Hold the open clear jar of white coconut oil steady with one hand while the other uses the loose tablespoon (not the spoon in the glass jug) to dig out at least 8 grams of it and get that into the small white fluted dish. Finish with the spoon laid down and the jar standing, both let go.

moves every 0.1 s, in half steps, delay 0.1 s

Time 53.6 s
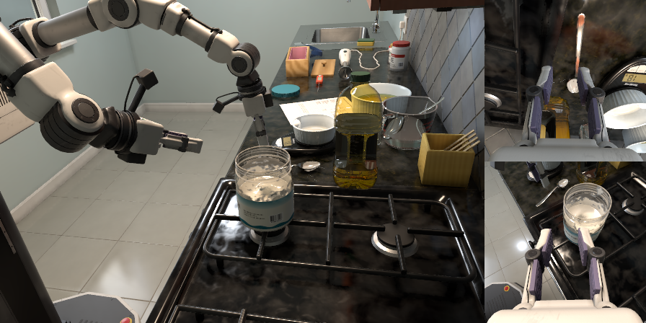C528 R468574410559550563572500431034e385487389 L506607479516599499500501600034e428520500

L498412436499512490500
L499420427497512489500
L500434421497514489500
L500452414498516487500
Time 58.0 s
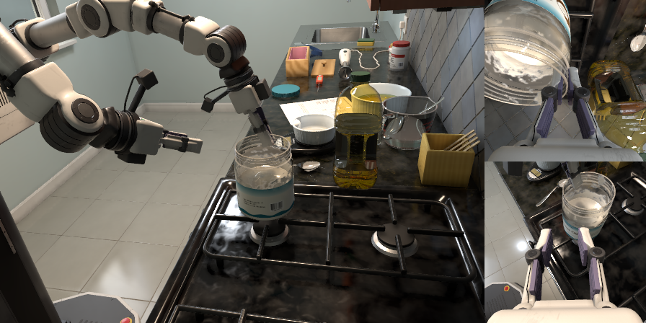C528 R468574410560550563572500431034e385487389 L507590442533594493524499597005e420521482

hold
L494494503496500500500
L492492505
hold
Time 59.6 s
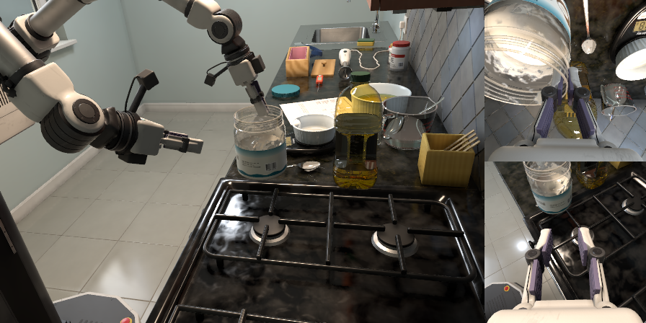C528 R469574410559550563572500431034e385487388 L507587479534594492524500597005e420498503

L495494611
L496492609
L496494609
L496492609
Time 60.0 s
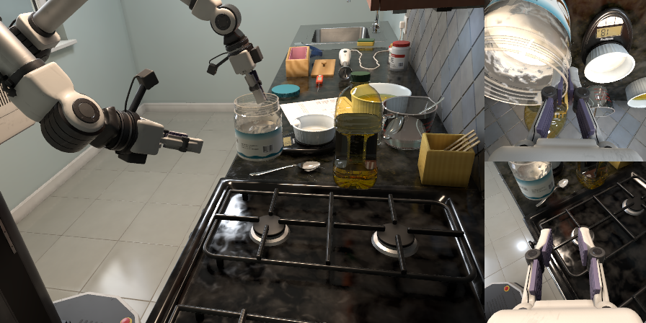C528 R469574411559550563572500431034e385487388 L507587502533594492524500597005e421494519

L497492612
L499494608
L501496605
L505496603
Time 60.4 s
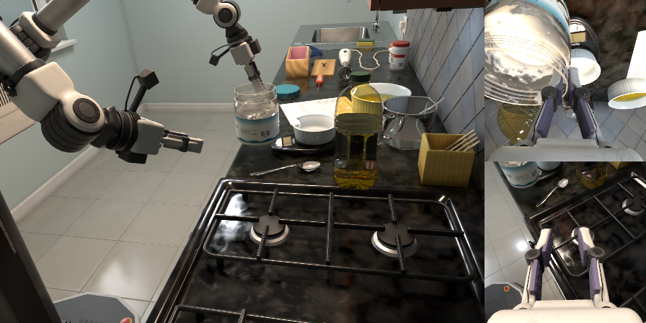C528 R469574411559550563572500431034e385487388 L507586525533594491524500597005e420494537

L510496601
L514500599
L514504594
L514512583498498499500
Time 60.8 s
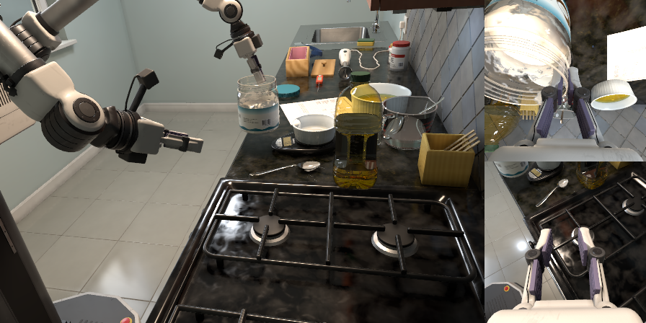C528 R469574411559551563572500431034e385487388 L509587546533594491524501597005e420499552

L512520570
L507532551
L502540532
L498540515
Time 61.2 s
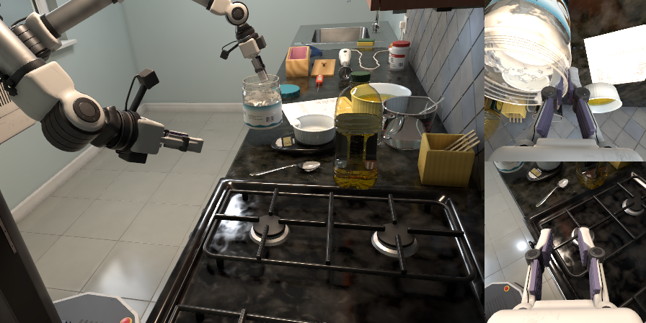C528 R469574411559551562572500431034e385487388 L512593561533594491523501597005e422507559

L494536506
L493528500
L494518499
L494510499
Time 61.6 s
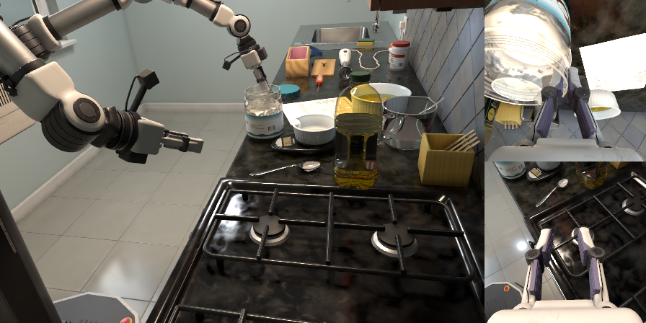C528 R469574411559551562572500431034e385487388 L513602564534594492523500597005e424513560

L495504497
hold
hold
hold
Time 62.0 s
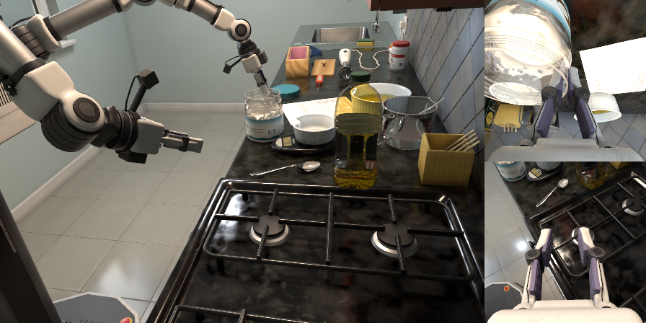C528 R469574411559551562572500431034e385487388 L513605564534594492523500597005e425514559

L494500499500500500523
hold
hold
L496500500
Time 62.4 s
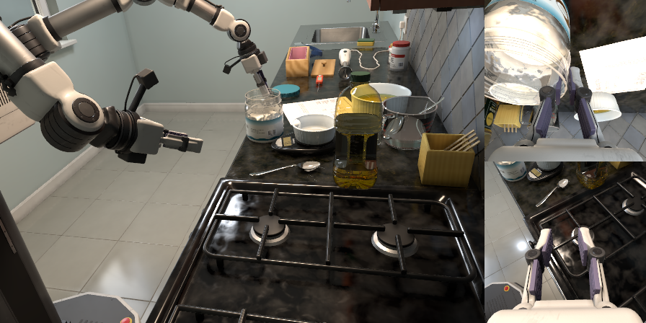C528 R469574411560551563572500431034e385487388 L513605563534594493523499597017e425514559

L496498500499500502503
L497496498
L497490498
L497476498
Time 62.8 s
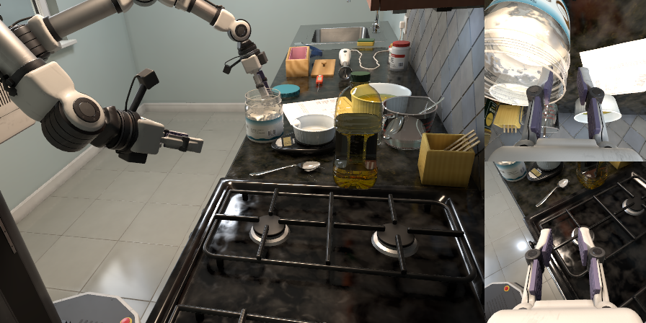C528 R469574411559551562572500431034e385487388 L513605564533594492523500597032e426515559

L494458499
L486440501
L475428504
L455426509
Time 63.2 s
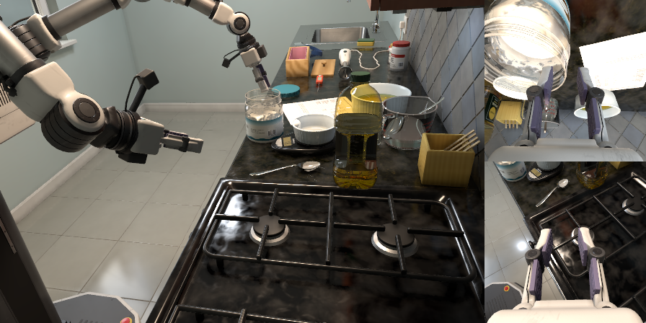C528 R469574411559551563572500431034e385487388 L512598564533594492523500597032e423510560

L437430512
L424434515
L421438516
L434450514
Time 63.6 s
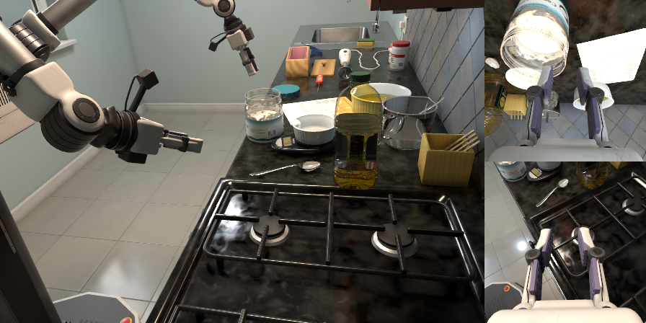C528 R469574411559550563573500431034e385487388 L501584566534594492523500597032e411497570

L450464510
L472480504
L488492500
hold
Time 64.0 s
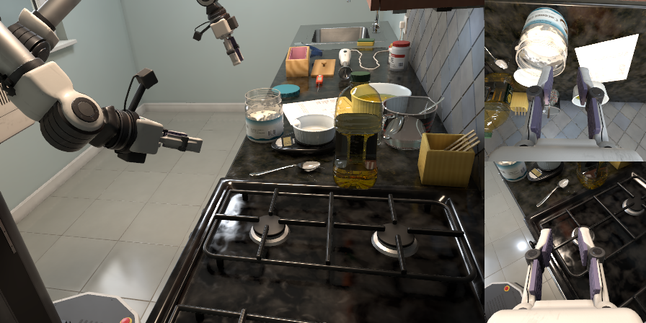C528 R468574411559550563573500431034e385487388 L491576569534594492523500597032e401491578

hold
hold
hold
hold
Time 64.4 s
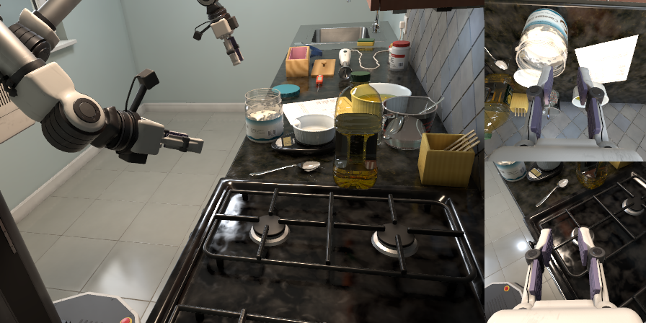C528 R469574411559551563572500431034e385487388 L491576569533594492523500597032e401491578

L493496496
L494496494
hold
hold
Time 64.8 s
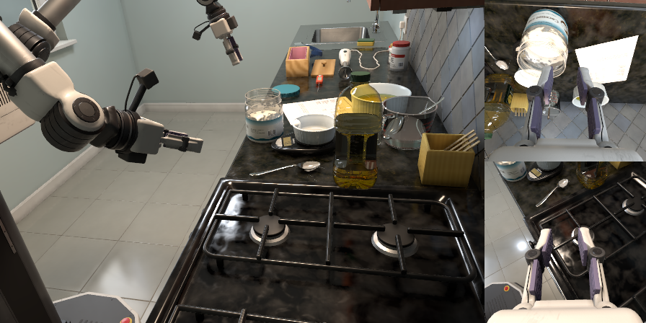C528 R469574411559551563572500431034e385487388 L491576568533594492523500597032e401491578

hold
hold
hold
hold
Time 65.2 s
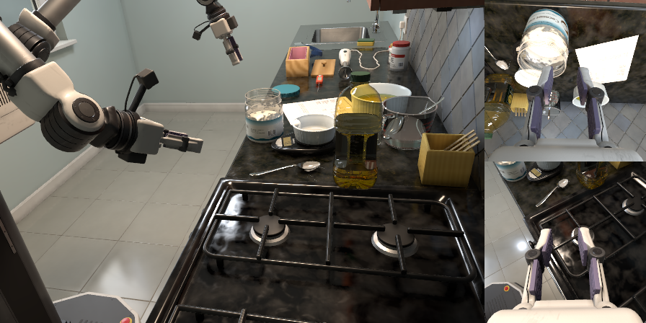C528 R469574411559551563572500431034e385487388 L491576568533594492523500597032e401491578

hold
hold
hold
hold
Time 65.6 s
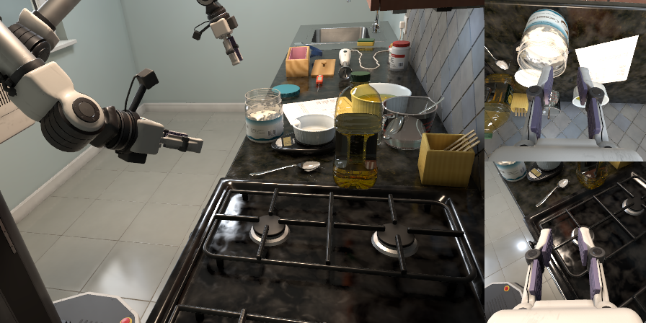C528 R469574411559551563572500431034e385487388 L491576568533594492523500597032e401491578

hold
hold
hold
hold
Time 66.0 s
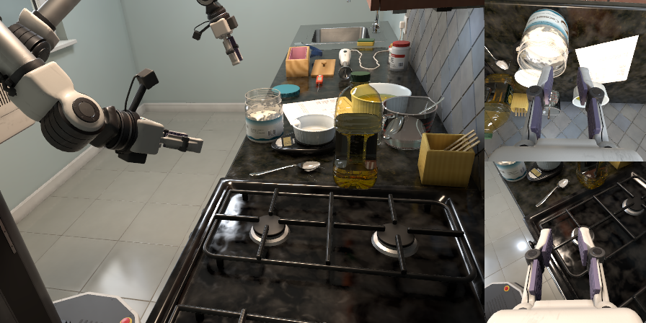C528 R469574411559551563572500431034e385487388 L491576568533594492523500597032e401491578

hold
hold
